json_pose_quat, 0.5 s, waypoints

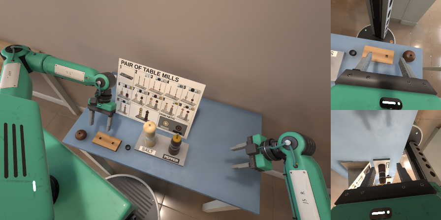R 482 -342 182, -22 45 -86, -90 -44 0, 60. L 296 211 110, -60 -17 -78, -27 96 -1, 76. Base. Camera 158 -213 806, 46 28 -84, 57 -82 4
{"right": {"position": [0.482, -0.342, 0.182], "rotation": [0.137, -0.819, 0.511, 0.221], "gripper": 0.060}, "left": {"position": [0.296, 0.211, 0.110], "rotation": [0.328, 0.126, -0.935, 0.049], "gripper": 0.076}, "base": [0.000, 0.000, 0.000]}

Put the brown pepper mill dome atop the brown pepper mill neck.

{"right": {"rotation": [0.137, -0.819, 0.511, 0.220]}, "left": {"position": [0.224, 0.303, 0.061], "rotation": [0.366, -0.005, -0.931, 0.000]}}
